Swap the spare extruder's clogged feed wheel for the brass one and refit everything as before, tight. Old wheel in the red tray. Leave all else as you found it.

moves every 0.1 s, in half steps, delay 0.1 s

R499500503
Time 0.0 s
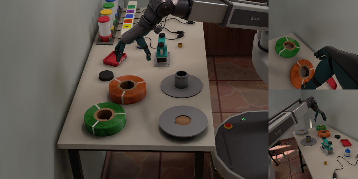C535 R485694578500600501400500501093t515490622i521603619m504605623r487605619l472601598e534651593

B495500500
B483500500
B466499500
B453499501
B446499501
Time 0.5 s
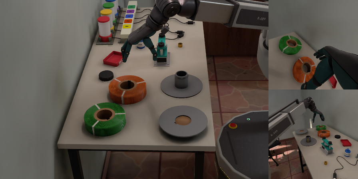C535 R494694578501600501400501501093t515490622i521603619m504605623r487605619l472601598e541651593

B447499500
B455499500
B467499500
B483499501
hold
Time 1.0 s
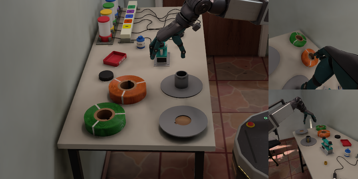C535 R518693579500600501400500501093t515490622i521603619m504605623r487605619l472601598e565651593

hold
hold
hold
hold
hold
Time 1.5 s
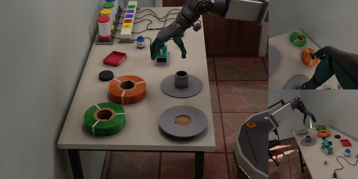C535 R518694578500600501400500500093t515490622i521603619m504605623r487605619l472601598e567651593

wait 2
Ri498500500m500490501r500496501
Ri497500500m500468497r500473503l501488505
Ri495500500m501444480r501446490l504462505
Rm502449469r503439468l508441489
Rm501468473r504456458l508448470
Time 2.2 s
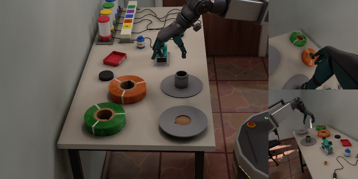C535 R518694578500600501400500500076t515490622i517603619m505559613r488563618l474575605e567651593

Rr502481472l506471471
Rm501495492r501495490l503491484
Rm501497494r500499497
R498500505500502500500t500503500i500498501r500499495l502499495
R499500513500508500500t500506500i499495502
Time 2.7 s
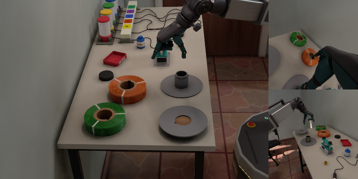C535 R518694579500600501400500501065t515490622i516603619m506537588r491532582l481533575e567651593

R497500527500518500500t500509500i499492502
R497500539500528500500t500510500i500490503
R497498550500534500500t500511500i500490502r500500499
R496498553500534500500t500511500i500492502
R494498553500536500500t500510500i500492501
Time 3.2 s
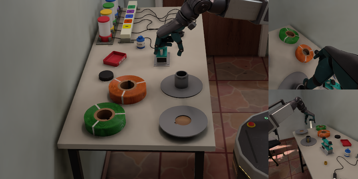C535 R517693587500600500402500522044t515504622i515590622m506537587r491532578l481533571e567651595

R494498553500536500500t500508500i500491501
R496498553500536500500t500506500i500491501
R496498553500536500500t500505500i500493500
R496498553500536500500t500505500i500498500
R495498551500536500500t500504500
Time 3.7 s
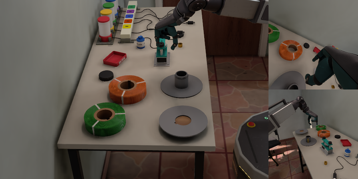C535 R516693601500600500415500552026t515516622i515578623m506537587r491532578l481533571e564651599

R495498551502536499500t500499500i500499500
R494498553502536499500t500500499
R494498553499536498500t500501500
R496500553500536500500t500503500i500497500m500500499l501500500
R496500553502536499500t501513498i501487499m500499496r500499497l501499498
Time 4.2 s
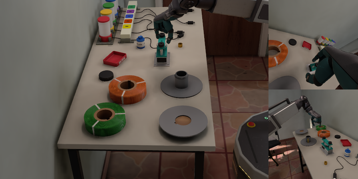C535 R515692614500600499436500577023t515518622i516577623m507537587r491532578l481533571e559650603

R496502553502536499500t499500500i499500500m500499500r500500499l501500500
R495502551500536500500t499497500i499504500m500500501
R496504553500536500500r500500501
R496508553500536500500t500497500
R495512551499536498500
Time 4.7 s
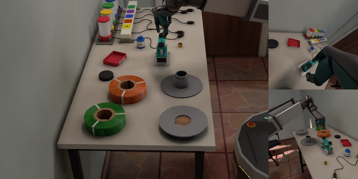C535 R514693627500600500465500594022t515520622i515576623m507536587r491531578l482532570e551650609

R495516549499536498500
R496524542500534500500
R497530533502530499500
R498530518502520499500
R498520507500512500500
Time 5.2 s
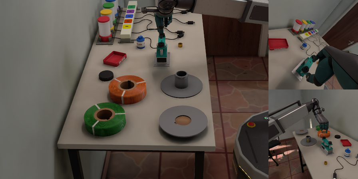C535 R513699638500600500494500600022t515519622i515576623m507536587r491531579l482532570e543655616

R499510503
hold
hold
R499500503
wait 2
R500500504
hold
R499500503
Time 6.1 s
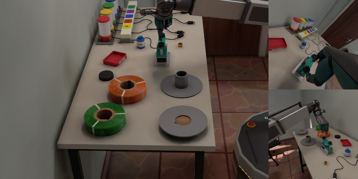C535 R513701638500600500498500600022t515519622i515576623m507536587r491531579l482532570e542657616

hold
hold
R502506506500508500500
R503512509500516500500
R503518509500518500500
R503524508500516500500
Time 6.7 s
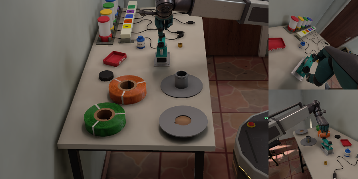C535 R514702639500600500503500600022t515519622i515576623m507536587r491531579l482532570e541658617

R502534506499514498500
R501540502499510498500
R500532500500508500500
R498520501500506500500t500502500i500496500
R499510503t500505500i500492500
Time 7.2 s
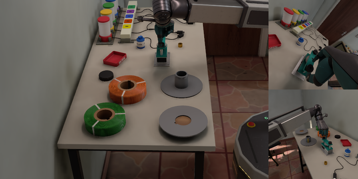C535 R514711640500600500515500599022t515519622i515576623m507536587r491531579l482532570e538665617

R499506503t500509500i500490499
R501502502500498500500t500511500
Rt500509500i500495499
Rt500497500i500500501
Rt500503499i500501500r500500499
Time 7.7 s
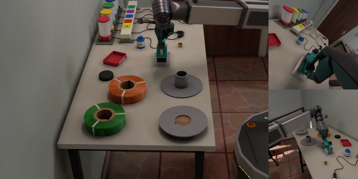C535 R515712640500600500515500599010t515527622i515566622m507536587r491531579l482532570e538666617

R499500503500502500500t501509497i501495499m500499497r500499497l501499498
R499500503t501516495i502488497m500498496r500499496l501499496
Rt501517495i502487497m500498496r500499496l502499496
Rt501517495i502487497m500498496r500499496l502500496
R499498503500496500500t501519494i502486497m500498496r500499496l502500496
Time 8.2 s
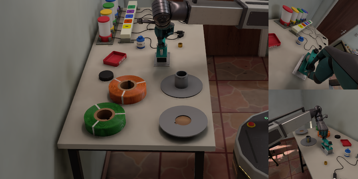C535 R514712640500600500516500599007t515528622i516564622m507535583r491531575l482531567e538667617

R500500504500484500500t502520493i503484496m500499496r500499496l501499496
R500500504500464500500t502521492i503482495m500499496r500499496l501499496
R500500504498432501500i502483495m500499496r500499496l500499496
R500500504498402501500m500499496r500499496
R500500504500388500500m500499496r500499496l500500498
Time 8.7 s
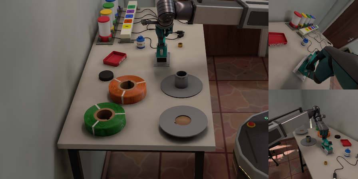C535 R514712640500600500490500599005t516528622i517563622m507533577r492529570l484530560e545667618

R499500503501386502500m500499496r500500496l501501498
R500500504501386502500
R500500504501386502500t499522492m500500497r500500497
R498500505501386502500
R498500505499386503500
